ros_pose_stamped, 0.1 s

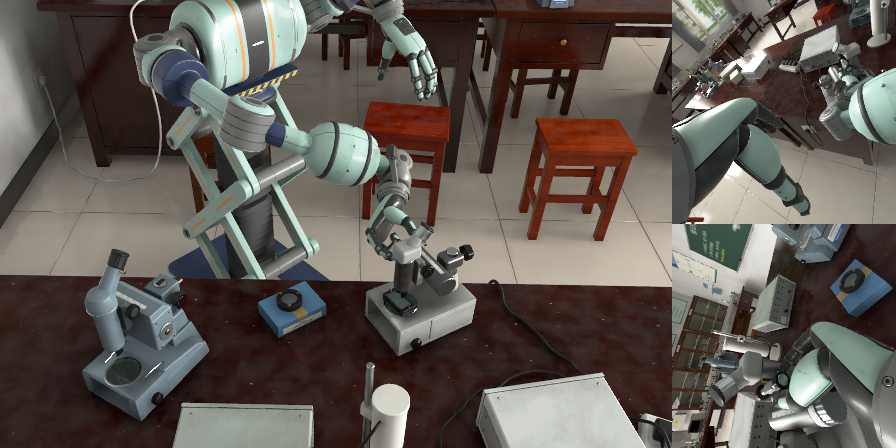R 755 -173 169, 97 -25 0, -23 -88 -42, 18, tips 13 23 124, 17 67 125, 7 45 70, -10 42 61. L 515 69 328, 0 0 -100, -100 0 0, 96, tips 15 12 123, 21 -106 124, 4 -106 125, -13 -107 122. Camera 1317 -900 975, -55 54 -63, 69 72 1
right_pose: {position: {x: 0.7552, y: -0.1734, z: 0.1692}, orientation: {x: -0.666, y: 0.241, z: -0.703, w: 0.064}}
right_gripper: {position: 0.0180}
right_thumb: {thumb_x: 0.0131, thumb_y: 0.0229, thumb_z: 0.1242}
right_index: {index_x: 0.0168, index_y: 0.0672, index_z: 0.1246}
right_middle: {middle_x: 0.0066, middle_y: 0.0447, middle_z: 0.0701}
right_ring: {ring_x: -0.0097, ring_y: 0.0416, ring_z: 0.0614}
left_pose: {position: {x: 0.5151, y: 0.0686, z: 0.3284}, orientation: {x: -0.707, y: 0.707, z: 0.001, w: 0.001}}
left_gripper: {position: 0.0960}
left_thumb: {thumb_x: 0.0150, thumb_y: 0.0120, thumb_z: 0.1231}
left_index: {index_x: 0.0211, index_y: -0.1056, index_z: 0.1242}
left_middle: {middle_x: 0.0040, middle_y: -0.1062, middle_z: 0.1253}
left_ring: {ring_x: -0.0126, ring_y: -0.1069, ring_z: 0.1215}

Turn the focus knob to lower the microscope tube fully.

right_pose: {position: {x: 0.7552, y: -0.1733, z: 0.1690}, orientation: {x: -0.666, y: 0.241, z: -0.703, w: 0.064}}
right_gripper: {position: 0.0112}
right_thumb: {thumb_x: -0.0007, thumb_y: 0.0286, thumb_z: 0.1241}
right_index: {index_x: 0.0302, index_y: 0.0615, index_z: 0.1246}
right_middle: {middle_x: 0.0065, middle_y: 0.0446, middle_z: 0.0693}
right_ring: {ring_x: -0.0097, ring_y: 0.0416, ring_z: 0.0608}
left_pose: {position: {x: 0.5151, y: 0.0689, z: 0.3284}, orientation: {x: -0.707, y: 0.707, z: 0.001, w: 0.001}}
